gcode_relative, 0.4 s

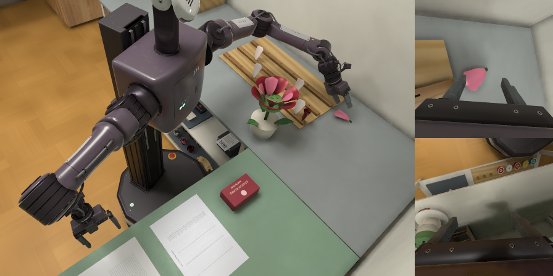R 70 -449 684, 42 0 -91, 42 89 19, 110. L 622 574 829, 67 2 -74, 62 -58 54, 72. Base. Camera 510 -612 1822, -25 54 -81, 85 52 8

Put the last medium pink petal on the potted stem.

T2 G91 G1 X-8.2 Y0.9 Z-7.0 A16.8 B2.0 C-23.2 S71.7
